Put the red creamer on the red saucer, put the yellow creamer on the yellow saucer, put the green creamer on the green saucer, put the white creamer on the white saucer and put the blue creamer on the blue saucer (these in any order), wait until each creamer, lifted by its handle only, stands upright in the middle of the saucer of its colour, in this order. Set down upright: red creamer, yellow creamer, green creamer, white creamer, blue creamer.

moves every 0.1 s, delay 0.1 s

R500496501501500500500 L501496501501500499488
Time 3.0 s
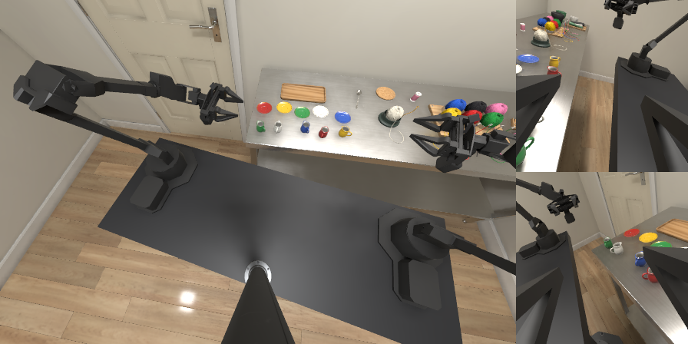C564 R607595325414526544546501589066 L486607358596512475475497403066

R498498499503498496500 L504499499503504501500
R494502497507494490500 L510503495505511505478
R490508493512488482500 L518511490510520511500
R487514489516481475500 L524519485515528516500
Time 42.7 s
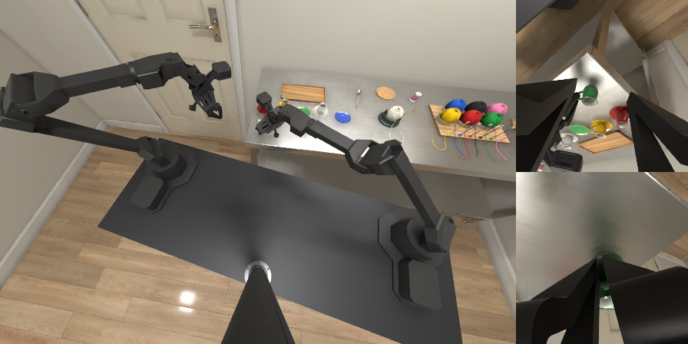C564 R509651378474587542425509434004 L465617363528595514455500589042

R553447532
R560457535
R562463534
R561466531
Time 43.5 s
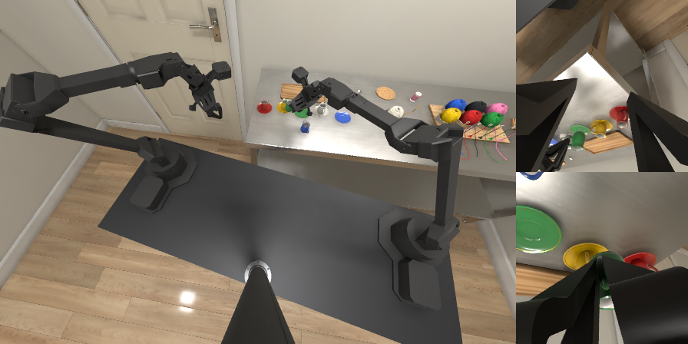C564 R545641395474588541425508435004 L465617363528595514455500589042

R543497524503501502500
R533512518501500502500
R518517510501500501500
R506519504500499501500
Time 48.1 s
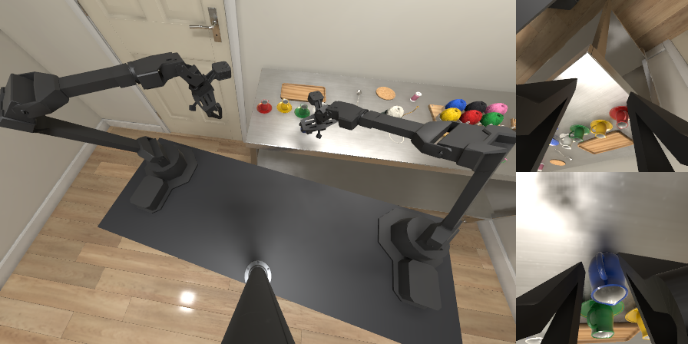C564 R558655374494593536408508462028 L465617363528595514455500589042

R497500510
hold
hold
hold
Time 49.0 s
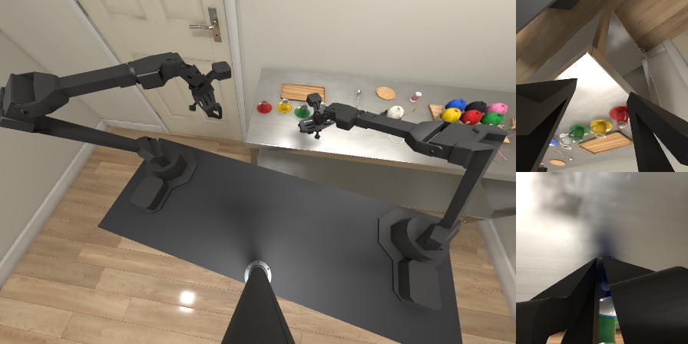C564 R558658375494593535408508463004 L465617363528595514455500589042

R497478507
R499465508504500503500
R507453510
R518445514505501503500
R534447519504501503500
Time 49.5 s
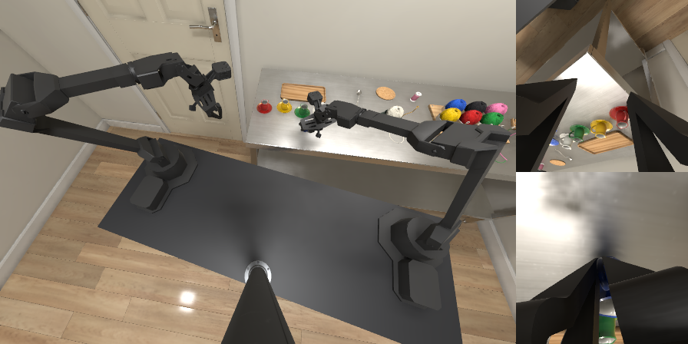C564 R559654375494594534408508462004 L465617363528595514455500589042

R548458522
R558469524503502502500
R563477525
R562478527
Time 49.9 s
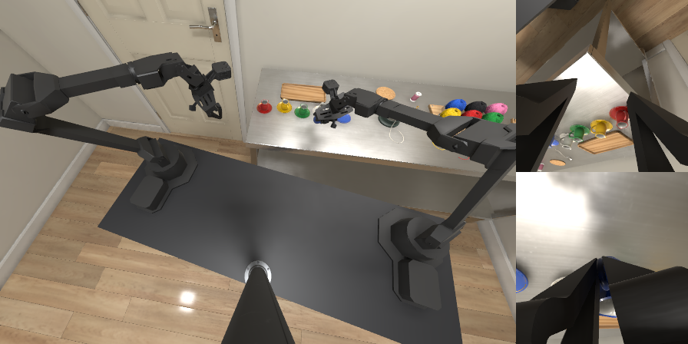C564 R574647381494594534408508462004 L465617363528595514455500589042

R559478528
R559482527503501502500
R557488526502501502500
R551490524501501502500
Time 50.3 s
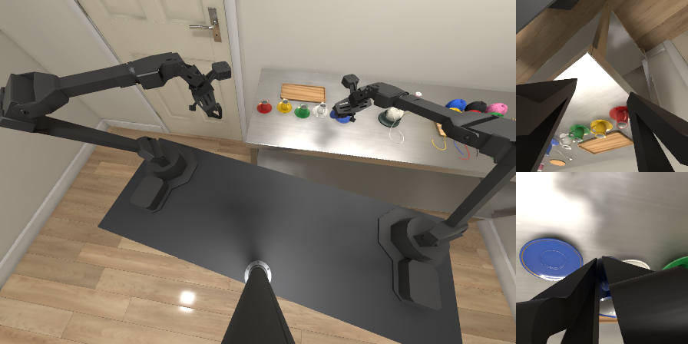C564 R594647388494594533408508462004 L465617363528595514455500589042

R542495521
R527502514
R513505509501500501500
R503502506
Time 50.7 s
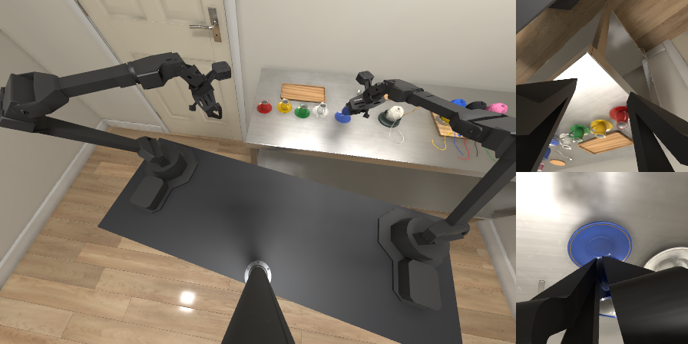C564 R608648394494594532407507463004 L464617363528595514455500589042

R499499505
hold
hold
R499500504
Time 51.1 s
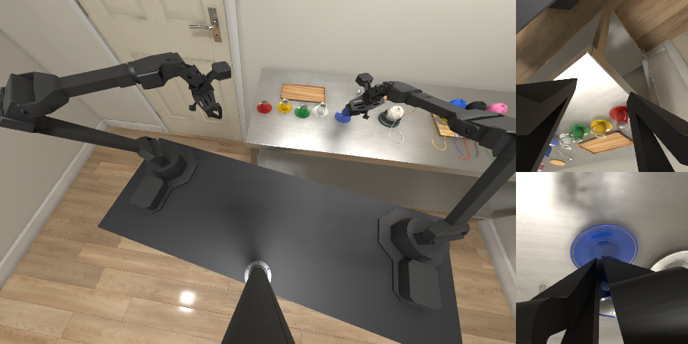C564 R608650394494595532407506463004 L464617363528595514455500589042

R498506504
R498512504
R498514503502501501500
R497512503
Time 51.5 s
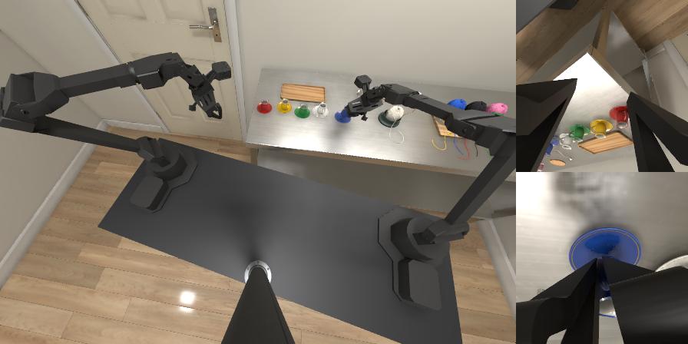C564 R608653394494594532407507463004 L464617363528595514455500589042

R498507502
R498502502502500500500
hold
hold
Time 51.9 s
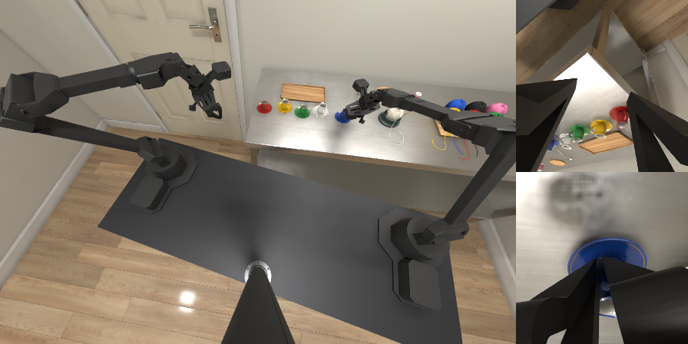C564 R607657395494594533407507464004 L464617363528595514455500589042

hold
R498497501501500500524
hold
hold
hold
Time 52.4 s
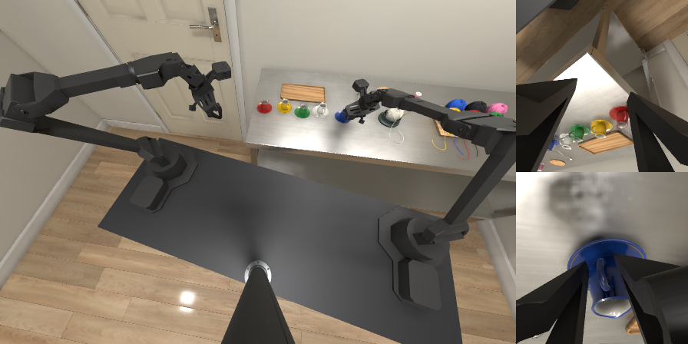C564 R607657394494594533407507464028 L464617363528595514455500589042

R499488501502500500519
R501474501503500501500
R503457495504500501519
R506439487504501501500
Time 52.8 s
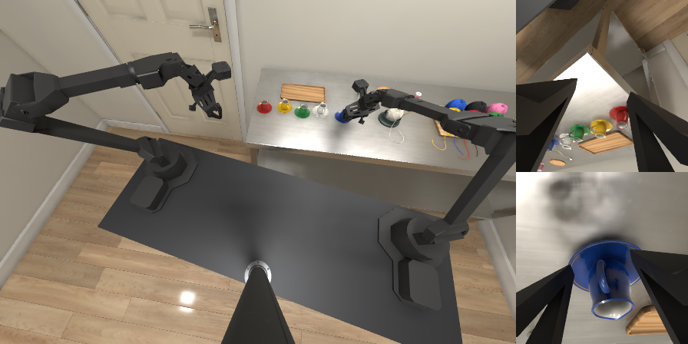C564 R607657394494594532407507463061 L464617363528595514455500589042

R510429477
R514431468504501500500
R515439463
R514447464503500500500
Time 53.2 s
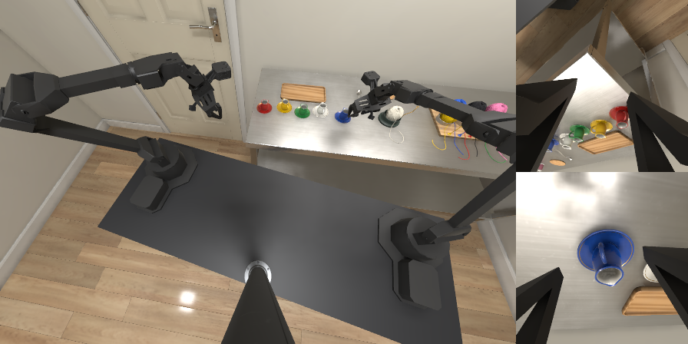C564 R610640386494594533407507464066 L464617363528595514455500589042

R512457469
R508466476
R505475484
R502481491
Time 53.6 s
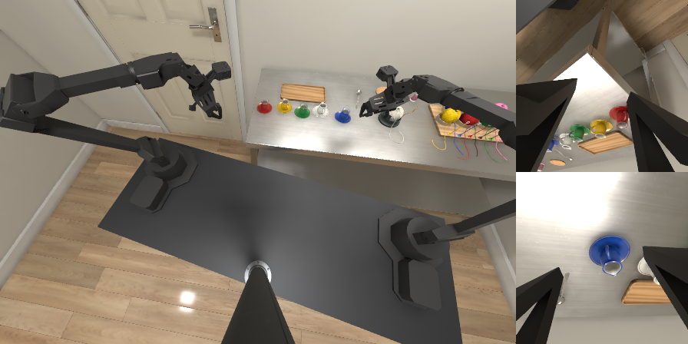C564 R613631376495594534407508464066 L464617363528595514455500589042

hold
hold
R500486500503500502500
R500486500
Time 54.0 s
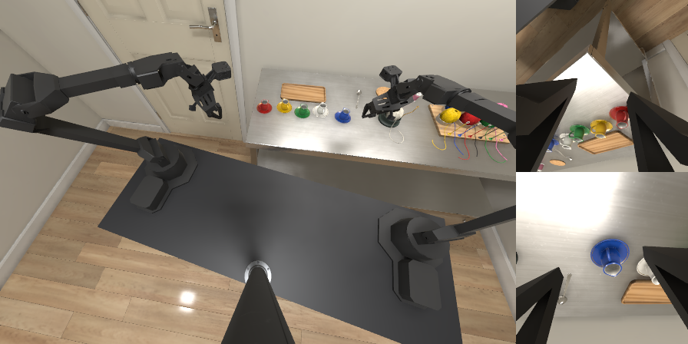C564 R614630375495594533407507464066 L464617363528595514455500589042

hold
hold
hold
hold
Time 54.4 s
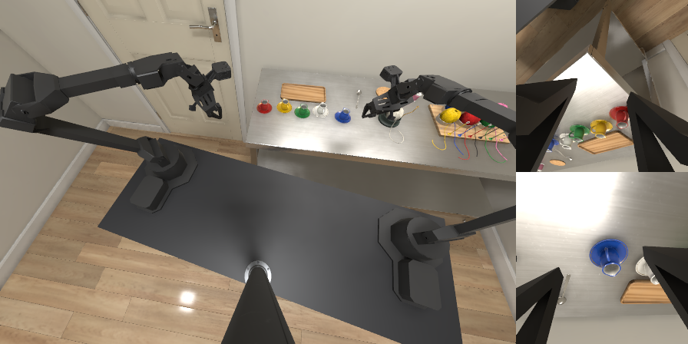C564 R614630375494594533407506464066 L464617363528595514455500589042

hold
hold
hold
hold
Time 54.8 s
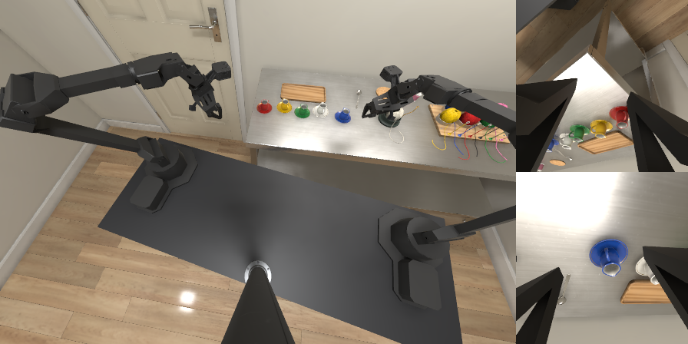C564 R614630375494594533407506464066 L464617363528595514455500589042

hold
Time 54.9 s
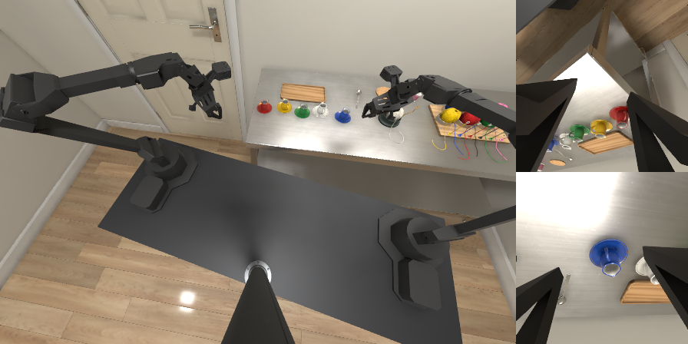C564 R614630375494594533407506464066 L464617363528595514455500589042

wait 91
R501487502503500500500
hold
hold
hold
hold
hold
R500487502
hold
hold
hold
hold
hold
hold
hold
hold
hold
hold
hold
hold
hold
hold
hold
hold
hold
hold
hold
hold
hold
hold
hold
hold
hold
hold
hold
hold
hold
hold
hold
hold
hold
hold
hold
hold
hold
hold
hold
hold
hold
hold
hold
hold
hold
done
